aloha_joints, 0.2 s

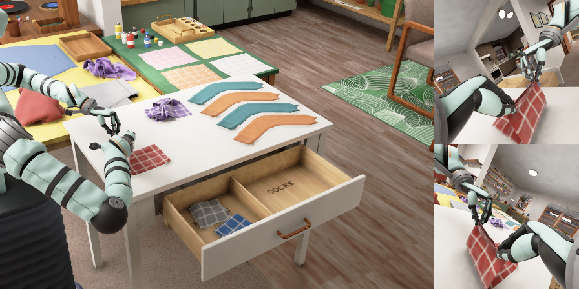R joints 39 56 -52 126 41 -38 65, 435 -52 965, 11 52 -85, 77 49 40, 0, tips 12 30 105, 18 40 105, 4 43 106. L joints 39 58 -53 126 41 -37 65, 435 55 966, 11 -52 -85, -77 49 -40, 0, tips 12 -32 105, 16 -42 105, 1 -41 106. Torso joints 288. Base. Camera -34 -1321 1853, 46 70 -55, 84 -54 2
[0.689, 1.006, -0.921, 2.205, 0.707, -0.643, 1.143, 0.00, 0.012, -0.032, 0.105, 0.016, -0.042, 0.105, 0.001, -0.041, 0.106, 0.683, 0.985, -0.910, 2.202, 0.718, -0.671, 1.135, 0.00, 0.012, 0.030, 0.105, 0.018, 0.040, 0.105, 0.004, 0.043, 0.106, 0.288, 0.000, 0.000, 0.000]

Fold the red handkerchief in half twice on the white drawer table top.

[0.854, 1.027, -1.009, 2.111, 0.916, -0.639, 1.130, 0.00, 0.015, -0.053, 0.097, 0.016, -0.029, 0.099, 0.004, -0.033, 0.102, 0.843, 1.005, -0.990, 2.104, 0.925, -0.666, 1.122, 0.00, 0.014, 0.051, 0.098, 0.016, 0.028, 0.099, 0.004, 0.035, 0.103, 0.288, 0.000, 0.000, 0.000]
